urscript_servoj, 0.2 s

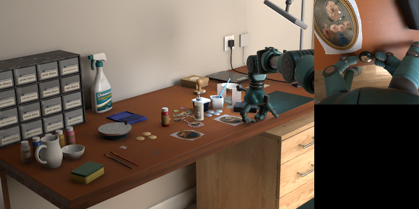R joints 31 75 32 -5 68 69, 729 -417 751, 8 -1 -100, -11 -99 0, 39, tips 0 -30 128, 35 102 130, 12 27 131, -12 27 129, -35 102 130. Camera -474 1173 1448, 72 -63 -30, -67 -74 -4
servoj([0.5496, 1.3099, 0.5591, -0.0859, 1.1933, 1.2101])
rq_move(176)
set_thumb([0.000, -0.030, 0.128])
set_index([0.035, 0.102, 0.130])
set_middle([0.012, 0.027, 0.131])
set_ring([-0.012, 0.027, 0.129])
set_little([-0.035, 0.102, 0.130])

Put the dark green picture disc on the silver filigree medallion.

servoj([0.5507, 1.3093, 0.5574, -0.0930, 1.1973, 1.2153])
set_ring([-0.012, 0.028, 0.131])
